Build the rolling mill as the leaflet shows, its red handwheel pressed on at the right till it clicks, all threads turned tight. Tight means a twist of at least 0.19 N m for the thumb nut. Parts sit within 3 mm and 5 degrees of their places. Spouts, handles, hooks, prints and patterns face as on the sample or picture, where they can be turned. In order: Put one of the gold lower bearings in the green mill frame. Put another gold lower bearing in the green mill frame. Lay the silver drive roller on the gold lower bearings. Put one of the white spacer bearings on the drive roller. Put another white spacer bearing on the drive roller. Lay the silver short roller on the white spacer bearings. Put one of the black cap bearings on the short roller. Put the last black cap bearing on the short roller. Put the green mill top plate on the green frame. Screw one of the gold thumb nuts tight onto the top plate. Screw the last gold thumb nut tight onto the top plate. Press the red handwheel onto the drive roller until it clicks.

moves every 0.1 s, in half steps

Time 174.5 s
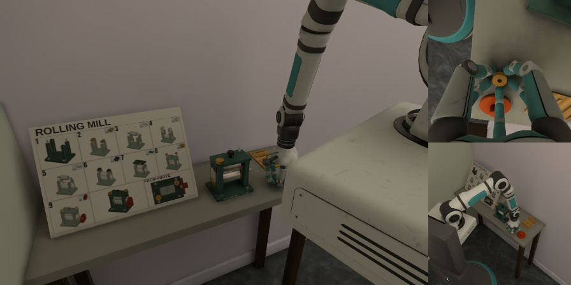C527 R562631439499600500525500597034t500475646i524493646m515520647r485520646l476493646e567474403

hold
hold
R501500497t500503500i497501500m498497500r502498500l502501500
R501500497502502499500t500504500i496501500m497496500r503496500l504501500
Rt500504500i496501500
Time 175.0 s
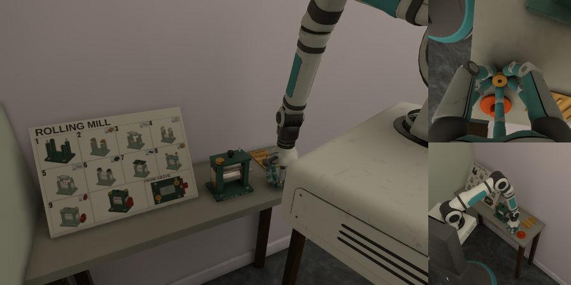C527 R562632439499600500526500597030t500477646i522493646m513518647r486519647l478493646e566474403

Rt500504500i495501500m497496500r503496500l504501500
R501498497500502500500t500504500i495501500m497496500r503496500l504501500
Rt500504500i495501500m497496500r503496500l504501500
Rt500502499i496502498m497496498r503496498l504501498
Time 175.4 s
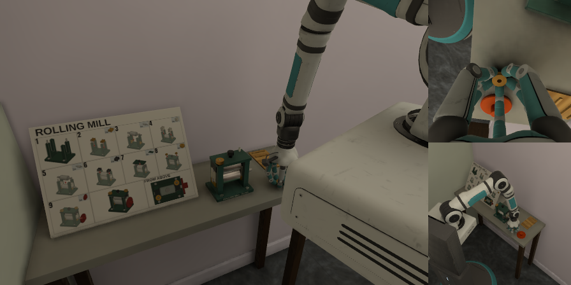C527 R562631439500600500527500596023t500480647i518494648m511515648r488516648l481494647e566474402

Rt500508495i487504492m492489492r508489492l512504493
Rt500514491i480507486m488483486r512483486l519507487
R500498500t500515491i479507486m487482486r513482486l521507487
Rm488483487r512483487l520507487
hold
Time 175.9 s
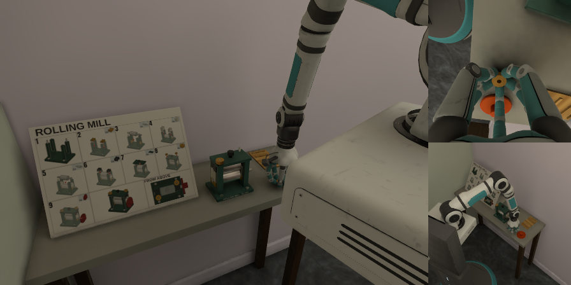C527 R562632439500600500527500596020t500481646i517495646m510514646r490514646l482494646e566474403

Ri480505488l519508488
hold
hold
hold
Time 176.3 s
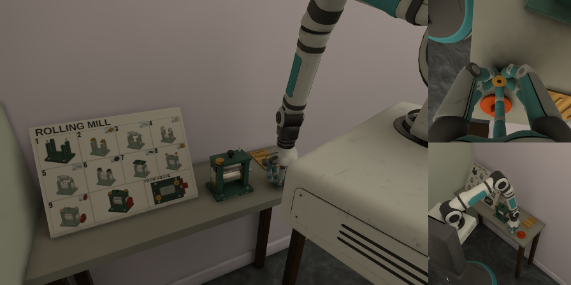C527 R562632439500600500527500596020t500481646i517495646m510514646r490515646l482494646e566474402

R501488497
R499474498
R497456499507498501500
R491444499513494501500
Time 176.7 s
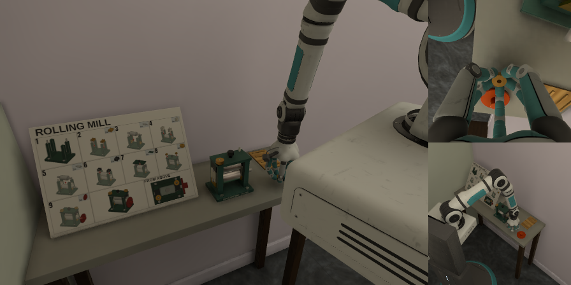C527 R561625439499600504526496597020t500481646i517495646m510514646r490515646l482494646e566469401

R481438497522490502500
R473438498531486502500r510483488
R465440499534484503500
R459442500534482503500
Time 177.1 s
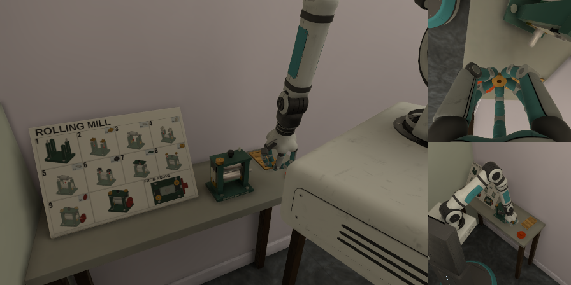C527 R554612440495596526515475596020t500481646i517495646m510514646r490514646l482494646e564456394

R453440502529480503500
R445436503522476502500i479504487m488484488
R440438505503476497500
R440442507484478492500
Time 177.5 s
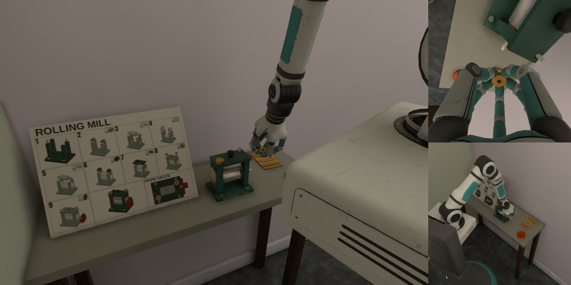C527 R542599441491594534498466594020t500481646i517494646m510514646r490514646l482494646e558446386

R441448509472480490500
R444456510469480489500
R445462509469480489500
R449470508469482489500
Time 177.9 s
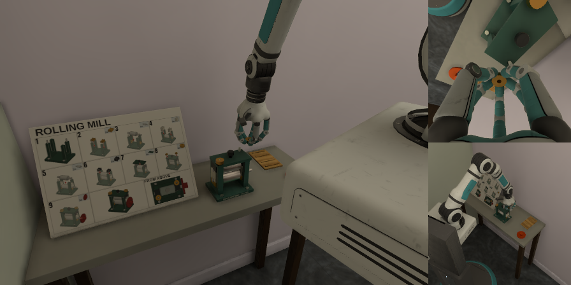C527 R530590443496599511482489598020t500481646i517494646m510514646r490514646l482494646e554443382

R455486506477486490500
R465504504484490493500
R483516501490494497500
R496518500
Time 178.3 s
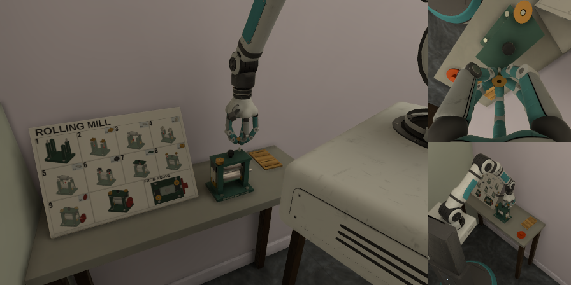C527 R523591444500600500475500597020t500481646i517494646m510514646r490514646l482494646e549449385

R502512499
hold
hold
hold
R502506499
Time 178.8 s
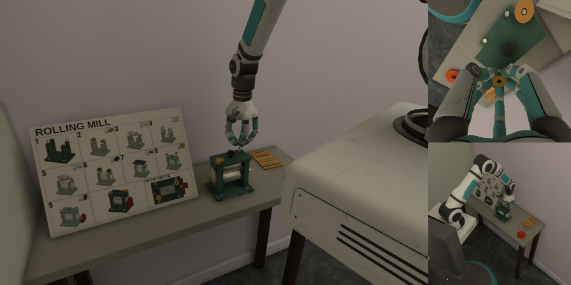C527 R523592444500600499475500597020t500481646i517494646m510514646r490514646l482494646e548450385

R503514501502500499500r509482488l520508487
R501516502
R500516500
R501514497
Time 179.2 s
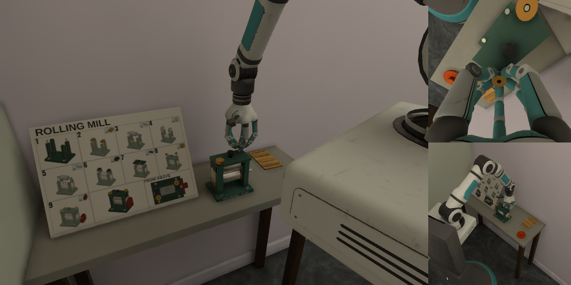C527 R523596444500600500475500597020t500481646i517494646m510514646r489514646l482494646e548452387

R501510497
R502504499
hold
R502498499
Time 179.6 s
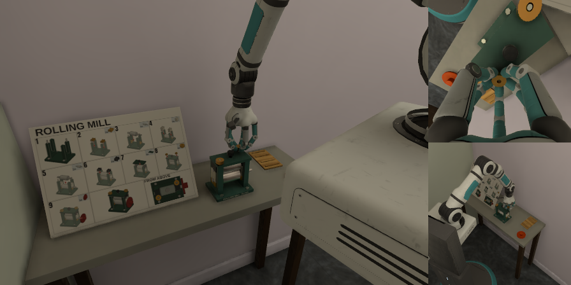C527 R523598444500600500475500597020t500481646i517494646m510514646r489514646l482494646e547453388

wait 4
Rm490483488
hold
hold
R502500499500544500500
R502500499500588500500
R502500499500604500500
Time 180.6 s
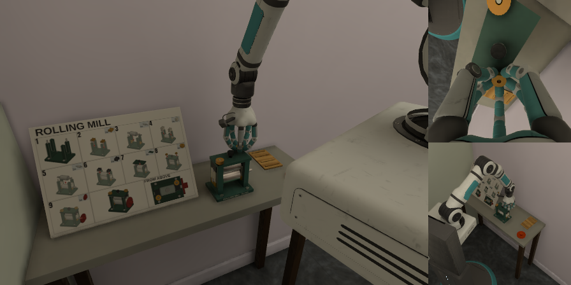C527 R524598444500600500507500600020t500481646i517494646m511513646r489514646l482494646e547454388

R502500499501606502500
R502498499501606502500m489484489
R502498499500604500500
R502500499500604500500
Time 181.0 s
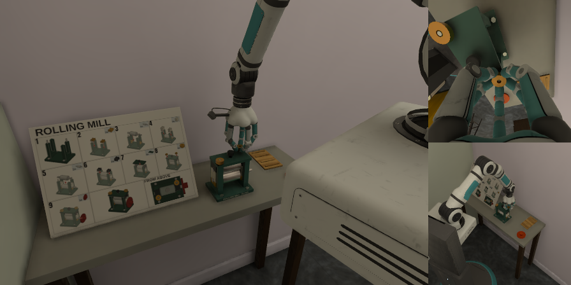C527 R524598444500600500582500557020t500481646i517494646m510513646r489514646l482494646e548454388

R501500497500606500500
R501498497500606500500
R500500500500604500500
R500500500500604500500
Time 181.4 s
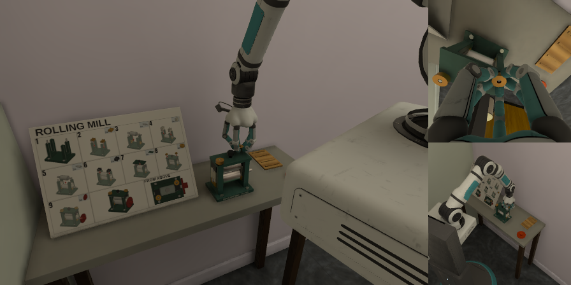C527 R524598444500600500600500491020t500481645i517494646m510514646r489515646l482494646e548454388

R500498500502606499500
R500500500502606499500
R500500500501598502500
R500498500501560502500
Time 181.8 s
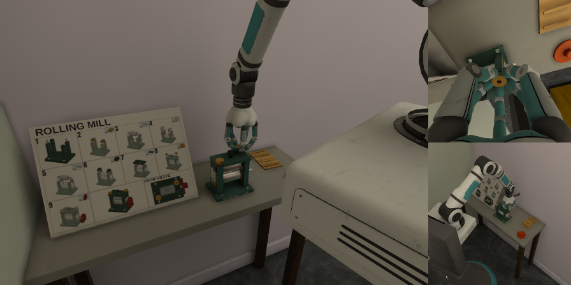C527 R524598444500600500560500420020t500482645i517494646m510514646r489515646l482494645e548454388

R500498500500522500500
hold
hold
Rt500511494i484504491m491488492r507486492l516505491
R500498500500496500500t500504498i494501497m497496497r503495497l506502497
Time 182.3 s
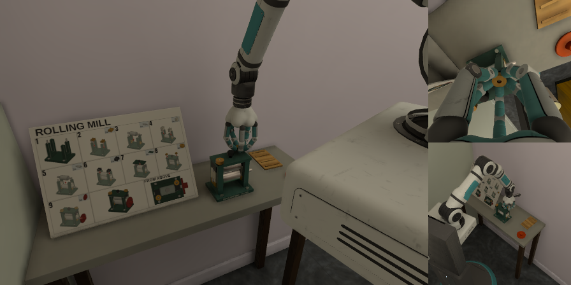C527 R524598444500600500557500418020t500482645i517494646m510514646r489515646l482494645e548454388

R500492500t500499500i501500500m501500500r500501500l499500500
R499486498501488502500
R499486498501452502500t500499500m500500499r499500500
R499488498502416499500i500500499m500500499l499500499
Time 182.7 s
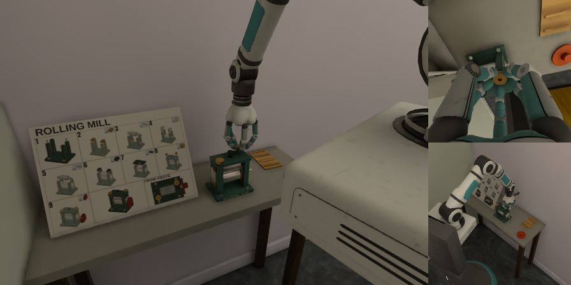C527 R524596444500600500576500435025t500480646i519494646m512517647r488516646l481494646e548452387

R500494500502398499500t500497500i502499499m501501499r498502499l497499500
R502498499500394500500
R502498499500394500500t500498500
R502498499500396500500i502499500m501502500r499502500
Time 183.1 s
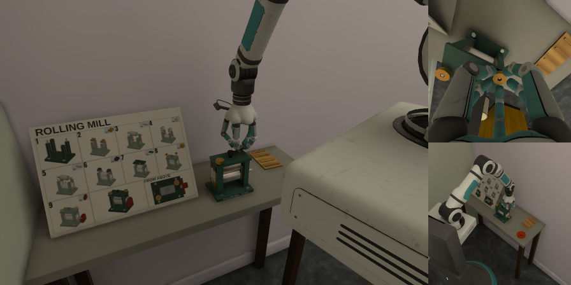C527 R523596444500600501600500508029t500477646i521493645m513517646r486518645l478493646e548452387

R501498497500396500500t500499501i502499501m502503501r499502501l499499501
R503498497500394500500t500498501i502499501l498499501
R502498499500394500500
R502498499500396500500
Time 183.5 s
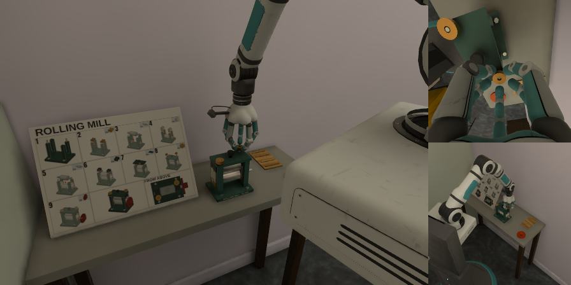C527 R523596444500600500564500577033t500476647i523492646m515520647r486520646l477492647e548452387

R502500499499396498500t500499500i501500500
R502498499500394500500
R501498497500394500500
R501498497500396500500
